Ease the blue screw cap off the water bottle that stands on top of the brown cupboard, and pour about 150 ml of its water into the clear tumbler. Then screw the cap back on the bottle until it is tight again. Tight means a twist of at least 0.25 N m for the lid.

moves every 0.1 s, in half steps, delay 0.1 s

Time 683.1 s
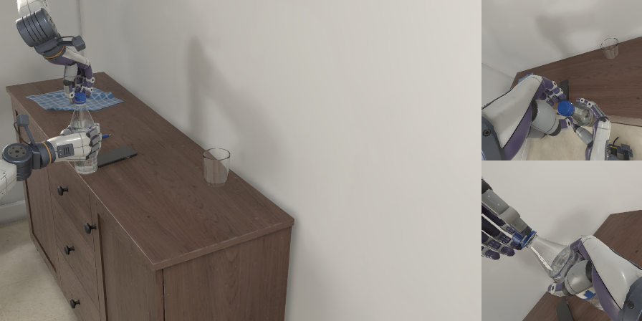C526 R405668629518498598598496482036t515509626i520564624m504556626r487560622l472571610e341684512 L403642622500600500457500410037t515478624i521426625m504424625r488425622l473424609e358574671

Lm500505500r500505500l500505500
Lt500497500i500505500m500505500r500505500l500505500
Lt500497500i500505500m500505500r500505500l500505500
Lt500501500i501500500m500505500r500505500l500505500
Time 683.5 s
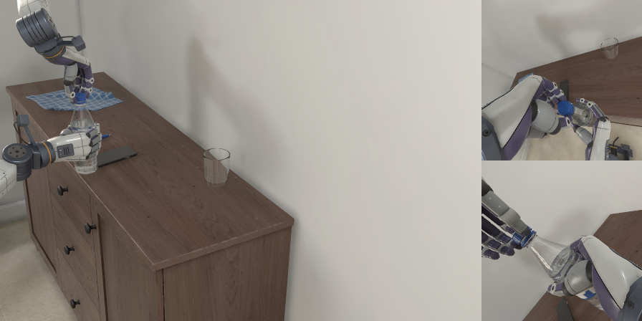C526 R405668629518498598598496482036t515509626i520564624m504556626r487560622l472571610e341684512 L403642622500600500457500410030t515475624i521431625m504428625r488431622l472429609e358574671

Li500499500m500505500r500505500l500505500
Lm500505500r500505500l500505500
Lm500505500r500505500l500505500
Lm500505500r500505500l500505500
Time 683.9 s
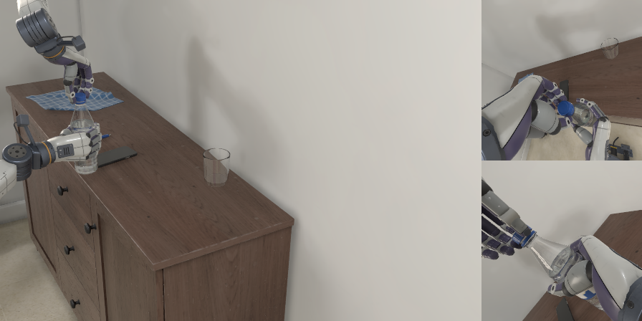C526 R405668629518498598598496482036t514509626i520564624m504556626r487560622l472571610e341684512 L403642622500600500457500410028t515476624i521431626m504435625r488438622l472436609e358574671

Lt500495499i500503499m500501499r500499500l500499500
Lt500493499i500504499
Rl499497500
Lt500494499i500503500m500502499r499500500l501500500
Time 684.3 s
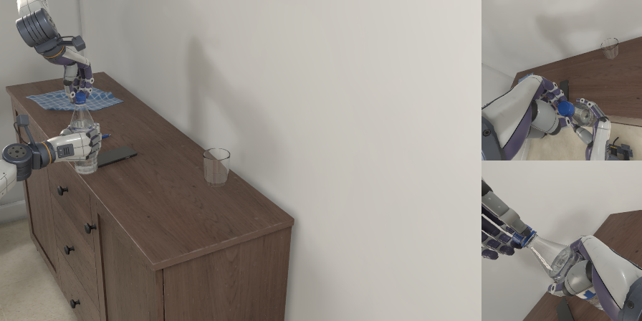C526 R405668629518498598598496482036t514509626i520564624m504556626r487560622l472571610e341684512 L403642622500600500457500410026t515475624i521432625m504436625r488440622l472438609e358574671

Lt500494499i500504499m500503499l500501500
Rl500496499 Lt500493498i500505499r500501500
hold
Lt501492498m500503499
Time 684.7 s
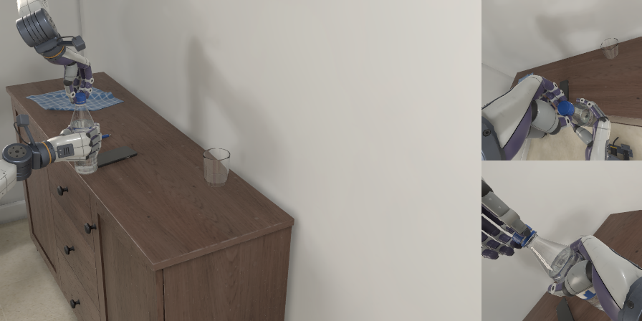C526 R405668629518498598598496482036t514509626i520564624m504556626r487560622l471571610e341684512 L403642622500600500457500410025t515474624i521432625m504436625r487439622l472438609e358574671

L500500500500494500500e500490491
L500500500500484500500e502484483
L501500498500466500500
L499500497500444500500e522518471
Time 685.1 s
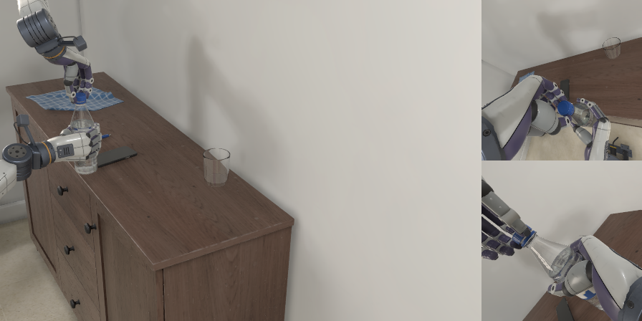C526 R405668629518498598598496482036t514509626i520564624m504556626r487560622l471571609e341684512 L403643622500600500461500408024t515474624i521432625m504436625r488440622l472438609e358573670

L501500498500420500500
L500500500500402500500t502492499i499506499
L500500500500394500500t502490498m501504499
L498500499500390500500t502489498i499507499e520518467
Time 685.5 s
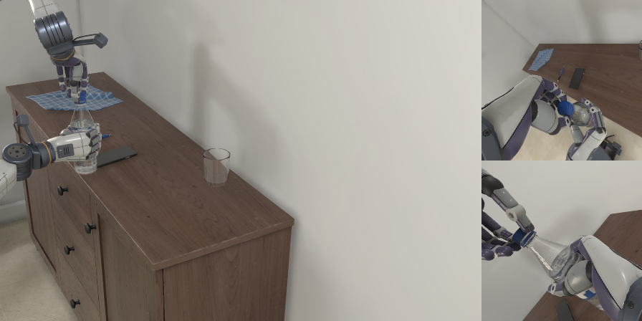C526 R405668629518498598598496482036t514509626i520564624m504556626r487559622l471571609e341684512 L403642622500600500508500400024t514474624i521432625m504436625r488440622l472438609e363577664

L500498500500388500500e512506474
L499498502500390500500i500507498
L499498502500390500500
L499500502499388502500
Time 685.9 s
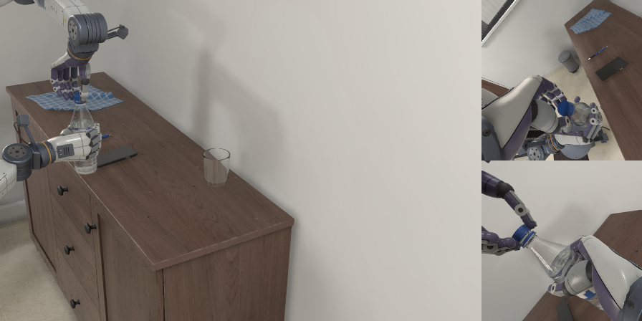C526 R405668629518498598598496482036t514509626i520564624m504556626r487559622l471571609e341684513 L403642621501600500572500431024t514473624i521433626m504436625r488440622l472438609e365579659

R500500500500500500500 L499500502500390500500
L499500502500390500500
L499498502500390500500
R498498499 L499498502498388499500t504489498
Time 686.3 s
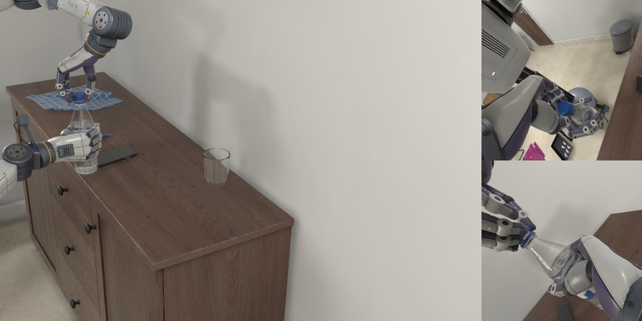C526 R405668629518498598598496482036t514508626i520563624m504555626r487559622l471571609e341684513 L403642621500600501600500497024t514474624i521433625m504437625r488440622l472438609e365583664

L497498501498390499500
L497498501498390499500
L497498501500388500500
L497498501498388499500e431472577
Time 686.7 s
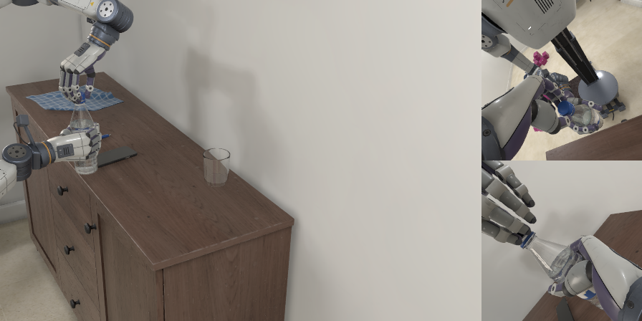C526 R405668629518498598598496482036t514508626i520563624m504555626r487559622l471571609e341684512 L403642621500600501576500565024t515474624i521433625m504437625r488440622l472438609e357584677

Rt500522500l500497500 L497496501498388499500
L497496501499388497500
L497498501499388497500
L496498498499388497500
